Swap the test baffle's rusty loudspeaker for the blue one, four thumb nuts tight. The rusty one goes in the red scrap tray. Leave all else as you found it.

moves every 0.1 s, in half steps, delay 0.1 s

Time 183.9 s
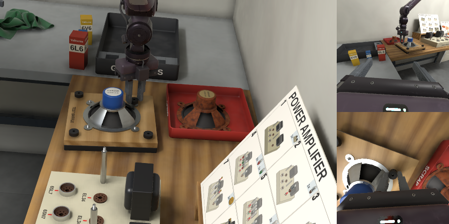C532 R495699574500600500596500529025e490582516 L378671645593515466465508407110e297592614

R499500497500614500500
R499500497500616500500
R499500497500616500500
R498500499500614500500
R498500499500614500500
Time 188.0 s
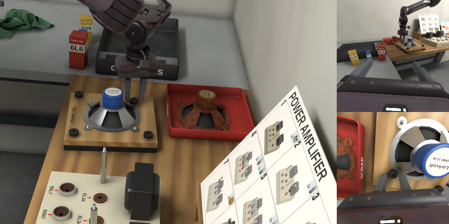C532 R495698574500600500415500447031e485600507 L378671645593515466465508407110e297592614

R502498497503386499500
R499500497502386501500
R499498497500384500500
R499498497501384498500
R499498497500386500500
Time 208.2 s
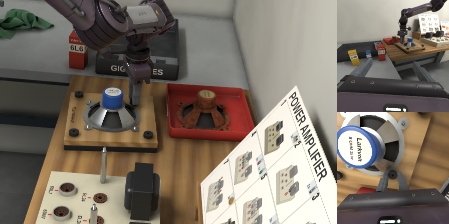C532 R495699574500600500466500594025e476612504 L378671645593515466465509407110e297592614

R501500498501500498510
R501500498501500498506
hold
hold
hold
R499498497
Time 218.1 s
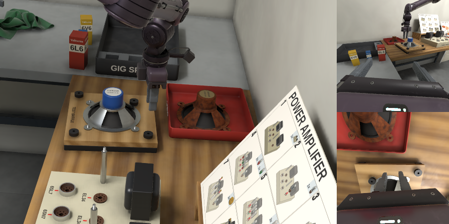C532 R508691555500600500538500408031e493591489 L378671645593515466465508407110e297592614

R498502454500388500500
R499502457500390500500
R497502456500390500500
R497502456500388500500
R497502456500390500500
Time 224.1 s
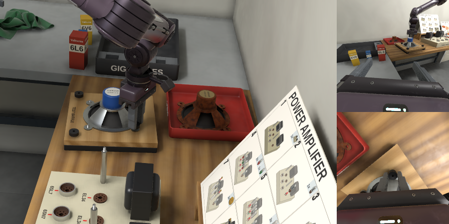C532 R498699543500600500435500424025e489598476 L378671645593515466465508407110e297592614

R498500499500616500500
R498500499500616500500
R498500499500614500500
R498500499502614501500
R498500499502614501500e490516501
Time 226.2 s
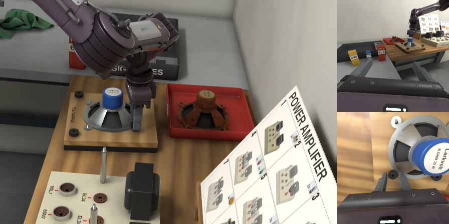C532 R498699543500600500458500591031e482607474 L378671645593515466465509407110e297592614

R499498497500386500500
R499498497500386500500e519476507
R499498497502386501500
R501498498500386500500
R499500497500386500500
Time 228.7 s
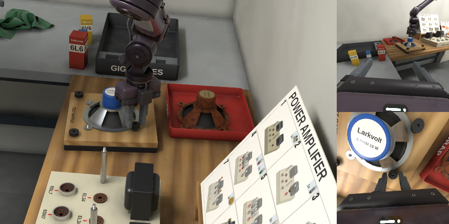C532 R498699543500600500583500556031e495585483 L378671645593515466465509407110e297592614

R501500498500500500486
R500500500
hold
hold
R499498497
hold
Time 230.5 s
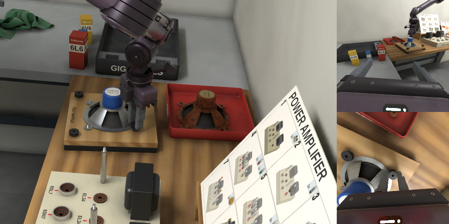C532 R498699543500600500538500407023e492593478 L378671645593515466465509407110e297592614

R498498499500614500500
R498498499500614500500
R498498499500616500500
R498498499500616500500
R498498499500614500500e492514502
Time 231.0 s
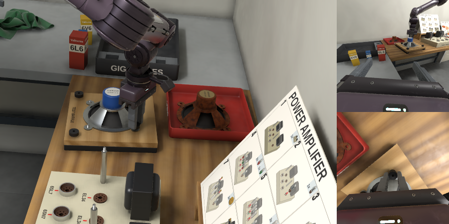C532 R498699543500600500435500424023e488598476 L378671645593515466465509407110e297592614

R498498499500614500500
R498498499500614500500
R500498500500614500500
R500498500500614500500
R500498500500616500500
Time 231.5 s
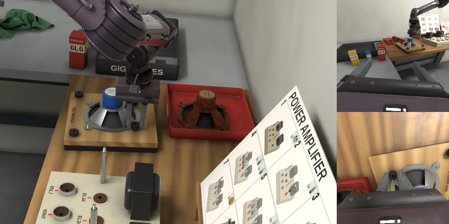C532 R498699543500600500402500522023e485603475 L378671645593515466465509407110e297592614

R500498500500616500500
R500498500500614500500
R500498500501614498500
R500498500501616498500e487516501
R500498500500590500500
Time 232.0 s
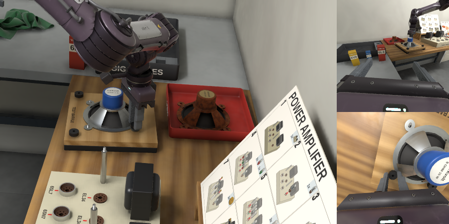C532 R498699543500600500475500597023e481608474 L378671645593515466465508407110e297592614

R500498500500542500500
hold
hold
R501498498500500500510
R501498498500500500507
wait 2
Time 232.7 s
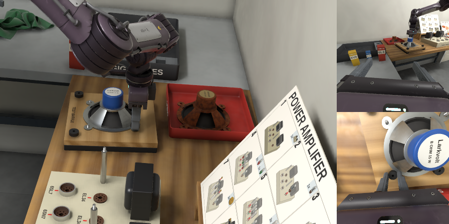C532 R498699543500600500494500600029e480609474 L378671645593515466465508407110e297592614

hold
hold
R499498497500492500500
R499496497500450500500
R499496497500408500500
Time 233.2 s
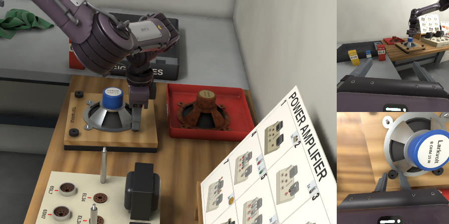C532 R498699544500600500478500597030e481608474 L378671645593515466465509407110e297592614

R499498497500390500500
R498498499502386501500
R499498497502386501500
R499498497500386500500
R499498497500386500500
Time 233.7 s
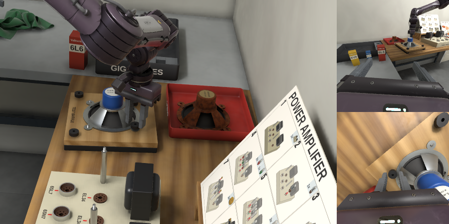C532 R498698544500600500404500527030e485603475 L378671645593515466465509407110e297592614

R499500497500384500500
R499500497500384500500
R498498499502386501500
R501498498502386501500e515478510
R501500498500386500500
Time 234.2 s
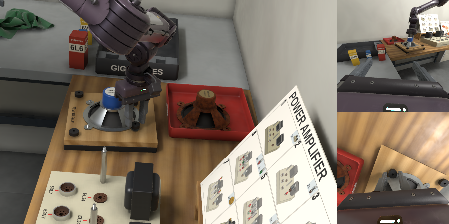C532 R498698544500600500432500427030e489598477 L378671645593515466465509407110e297592614

R499498497500386500500
R499498497500386500500
R501498498503386499500
R499500497502384501500
R499500497500386500500
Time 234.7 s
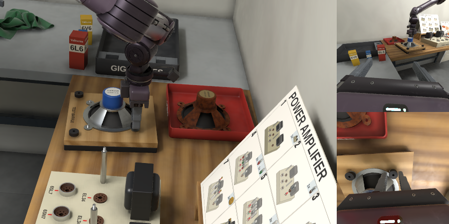C532 R498698543500600500533500406030e491593478 L378671645593515466465509407110e297592614

R499498497500386500500
R499498497500386500500
R498498499500386500500e511478516
R498500499500384500500
R501500498502384501500
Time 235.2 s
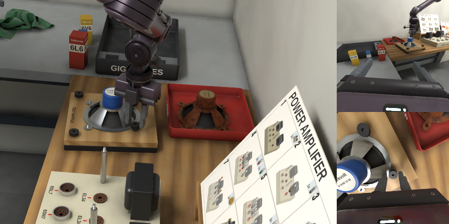C532 R498698544500600499599500486030e494588482 L378671645593515466465508407110e297592614

R499502497502386501500
R499500497500394500500
R499500497500434500500
hold
R499500497500498500500
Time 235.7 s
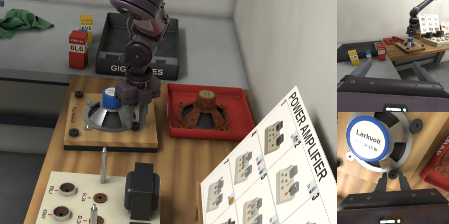C532 R498699544500600500583500556030e495585483 L378671645593515466465508407110e297592614

R499498497500500500500
R499498497500500500486
hold
hold
hold
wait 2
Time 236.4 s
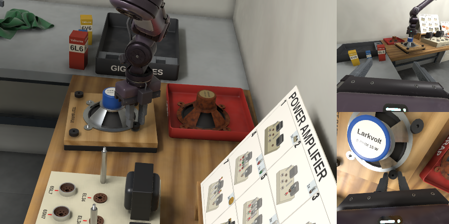C532 R498699543500600500583500556025e495585483 L378671645593515466465508407110e297592614

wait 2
R501500498500508500500
R501500498500548500500
R501500498500592500500
R499500497501610498500
R499500497501614498500
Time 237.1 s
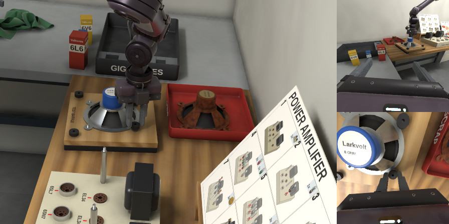C532 R498699543500600499599500512025e494588482 L378671645593515466465509407110e297592614

R499500497500614500500
R499500497500614500500
R499500497500614500500
R499500497500614500500
R499500497500616500500e494514498
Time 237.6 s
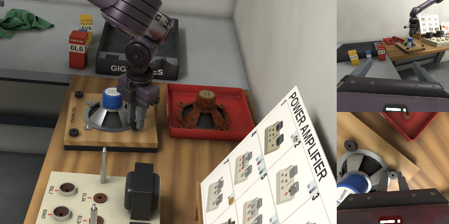C532 R498699543500600500557500418025e491593478 L378671645593515466465508407110e297592614

R499500497500616500500
R498500499500614500500
R498500499500614500500
R498500499500616500500
R498500499500614500500
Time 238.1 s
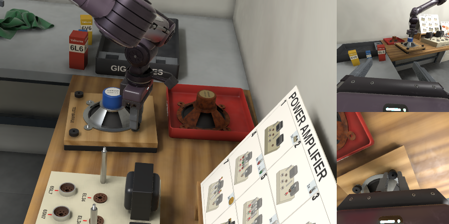C532 R498699543500600500453500412025e489597476 L378671645593515466465509407110e297592614

R498500499500614500500
R498500499500614500500
R500500500500614500500
R500500500500616500500
R500500500500616500500e488514500
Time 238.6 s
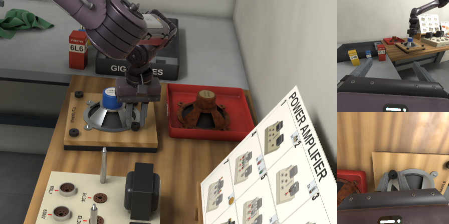C532 R498699543500600499400500500025e485603475 L378671645593515466465509407110e297592614

R500500500501614498500
R500500500501614498500
R500500500501616498500
R500500500500616500500
R501500498500606500500
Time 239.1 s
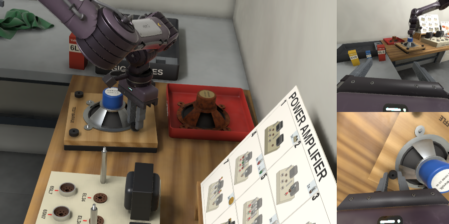C532 R498699543500600500455500589025e481608474 L378671645593515466465509407110e297592614

R501500498501566498500
hold
R501500498500504500500
hold
hold
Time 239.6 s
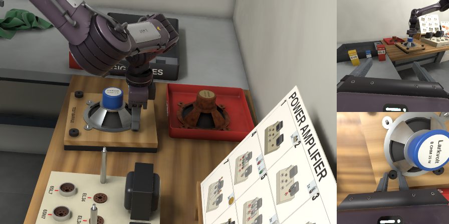C532 R498699543500600500494500600025e479610474 L378671645593515466465509407110e297592614

R501500498500500500510
R501500498500500500506
hold
hold
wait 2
R499498497500490500500
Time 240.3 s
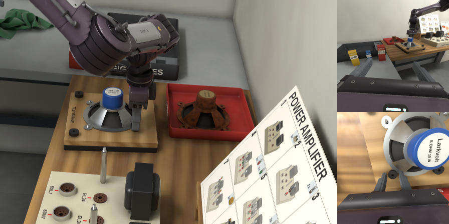C532 R498699543500600500494500600031e480610474 L378671645593515466465508407110e297592614

R498496496500450500500
R499494497500408500500
R501496498502390501500
R499498497502386501500
R499498497500386500500e520476506
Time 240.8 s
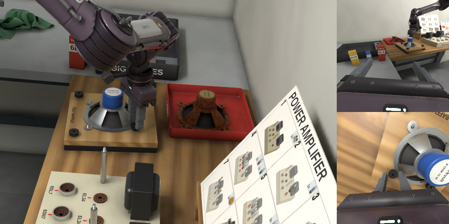C532 R498698543500600500432500573031e483606474 L378671645593515466465508407110e297592614

R499498497500386500500
R500500500500386500500
R499500497500384500500
R499498497500384500500
R499498497502386501500
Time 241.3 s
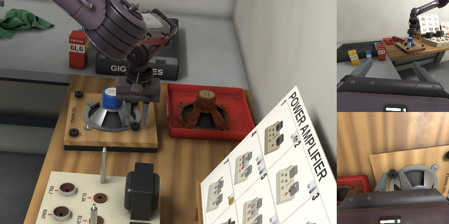C532 R498698543500600499404500473031e487600476 L378671645593515466465508407110e297592614

R499498497502386501500
R499498497500386500500
R501500498500386500500
R499500497500386500500
R499498497502386501500e512478510
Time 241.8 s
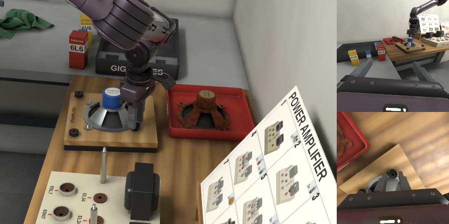C532 R498698543500600499479499402031e490596477 L378671645593515466465508407110e297592614

R498498499502384501500
R501500498501384498500
R499500497500386500500
R499498497500386500500
R500498500502386501500
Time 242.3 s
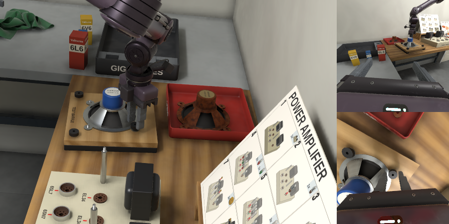C532 R498698543500600499577500436031e493590480 L378671645593515466465508407110e297592614

R499500497500386500500
R499500497500384500500
R499502497500386500500
R499502497502394501500
R498500499502434501500
